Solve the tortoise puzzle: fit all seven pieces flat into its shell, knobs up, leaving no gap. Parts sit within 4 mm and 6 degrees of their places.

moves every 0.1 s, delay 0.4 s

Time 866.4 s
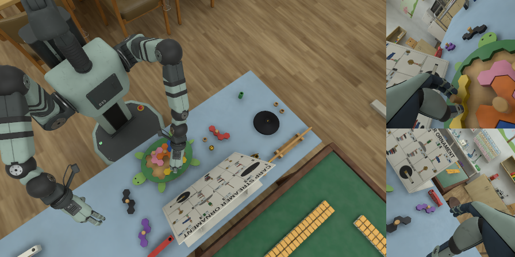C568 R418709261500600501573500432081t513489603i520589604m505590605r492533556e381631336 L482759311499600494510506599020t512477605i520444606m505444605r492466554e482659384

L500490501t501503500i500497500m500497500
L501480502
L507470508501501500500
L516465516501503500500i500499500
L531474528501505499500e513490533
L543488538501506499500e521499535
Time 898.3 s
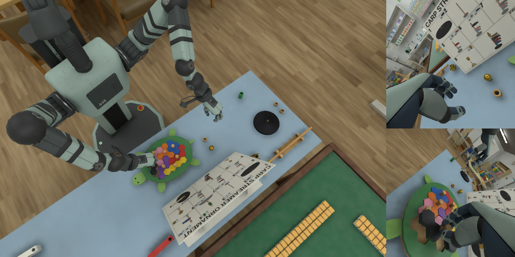C568 R456749311504600499593496536006t513530604i520547605m505549605r491537547e391645308 L523730357500600500416500554026t513480605i520441605m506441605r492467555e486647428

hold
hold
hold
R500500501499500500500
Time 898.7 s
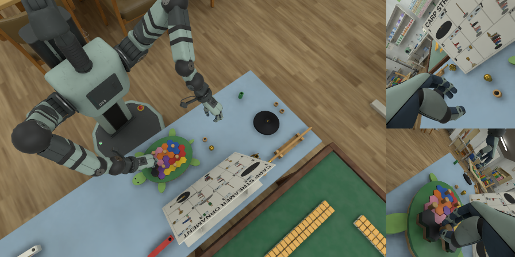C568 R456754311506600500592494539006t513530604i520547605m505549605r491537547e393649304 L523730357500600500416500554026t513480605i520441605m506441605r492467555e486647428

R500500501498500500500
R500501501
R499502500
R500502500
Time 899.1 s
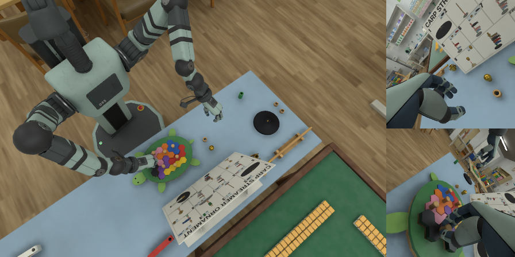C568 R455755311506600500592494539006t513530604i520547605m505549605r491537547e394649304 L523730357500600500416500554026t513480605i520441605m506441605r492467555e486647428

R501501501
R500501501
R499502501
R499503500
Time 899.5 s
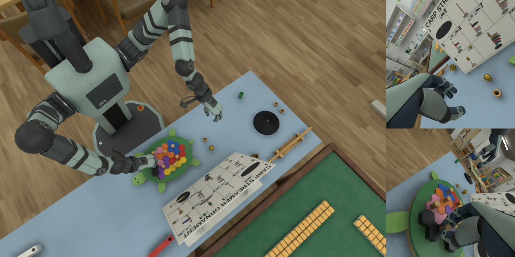C568 R456755311506600498592495539006t513530604i520547605m505549605r491537547e395649305 L523730357500600500416500554026t513480605i520441605m506441605r492467555e486647428

R499504500
R499504500
R499504500t499506499
hold
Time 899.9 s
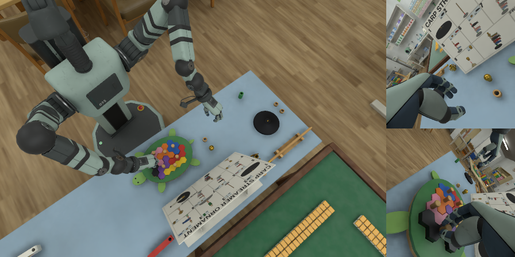C568 R456756311506600498592495539006t513530604i520547605m505549605r491537547e395650304 L523730357500600500416500554026t513480605i520441605m506441605r492467555e486647428

hold
hold
Rt499505499m500496499
Rt500502500i500499500m500499500
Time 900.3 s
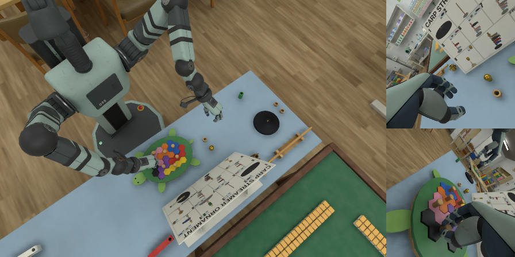C568 R456758311506600498592495539006t513530604i520547604m505549605r491537547e396651304 L523730357500600500416500554026t513480605i520441605m506441605r492467555e486647428

Rt500499500i500501500m500501500
hold
Rt500499500i500501500
Rt500499500i500502500m500501500
Rt500497500i500504500m500503500
Rt500495500i500506500m500506500r500499502
Rm500505500r500498505
Rm500502500r501498505
Ri500502501r501498506
hold
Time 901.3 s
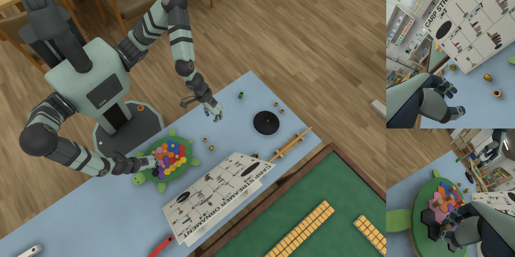C568 R456758311506600498592495539010t513528605i520549605m505552605r491537547e396651303 L523730357500600500416500554026t513480605i520441605m506441605r492467555e486647428

Rr500500503
hold
hold
R499490501t500497500i500503500m500502500
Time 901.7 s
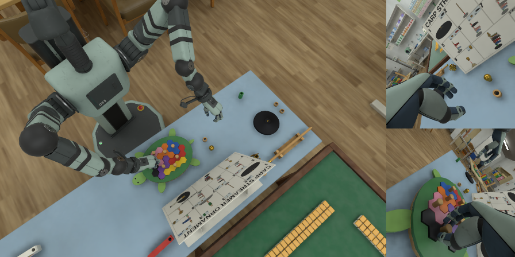C568 R456758311506600498592495539019t513524605i520554605m505556605r492534552e396651303 L523730357500600500416500554026t513480605i520441605m506441605r492467555e486647428

R498478500t500494500i500506500m500506500
R494465497500500501500t500491500i500509500m500509500
R488458491501500502500t500489500i500511500m500511500
R479458483501500503500t500490500i500509500m500509500
R472462477501500503500m500506500
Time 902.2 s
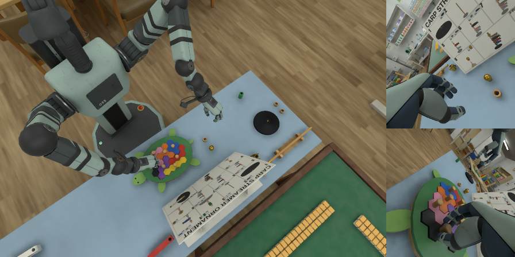C568 R456757311506600498592495539020t513523605i520556606m505556605r492534555e396651304 L523730356500600500416500554026t513480605i520441605m506441605r492467555e486647428

R472471477501500503500
R476477480501500502500
R482484485501500502500
R488489490
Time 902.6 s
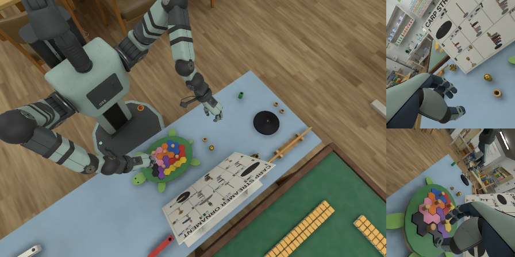C568 R451741307504600499592497539042t513512605i520567606m505567605r492534555e383641310 L523730357500600500416500554026t513480605i520441605m506441605r492467555e486647428

R494495495
hold
R499499501
R499499501
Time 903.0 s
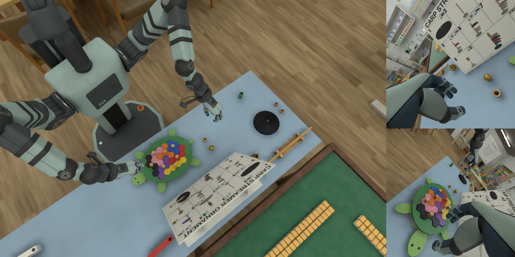C568 R441731298501600500592499539048t513509605i520569606m505570605r492534555e371638312 L523730356500600500416500554026t513480605i520441605m506441605r492467555e486647428

hold
hold
hold
hold
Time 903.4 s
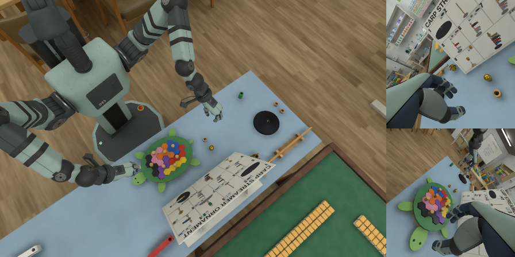C568 R440730297500600500592500539048t513509605i520569606m505570605r492534555e370638312 L523730356500600500416500554026t513480605i520441605m506441605r492467555e486647428

hold
hold
hold
hold
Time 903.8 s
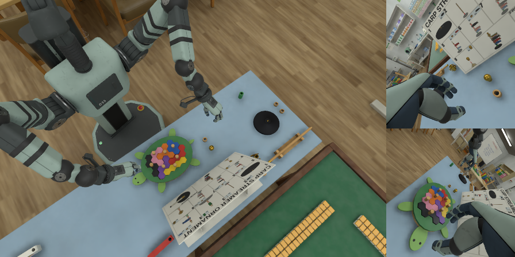C568 R440730297500600500592500539048t513509605i520569606m505570605r492534555e370638312 L523730356500600500416500554026t513480605i520441605m506441605r492467555e486647428

hold
hold
hold
hold
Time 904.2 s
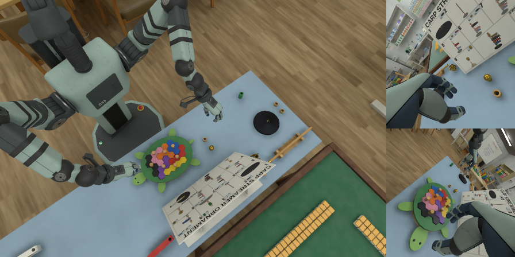C568 R440730297500600500592500539048t513509605i520569606m505570605r492534555e370638312 L523730357500600500416500554026t513480605i520441605m506441605r492467555e486647428

done
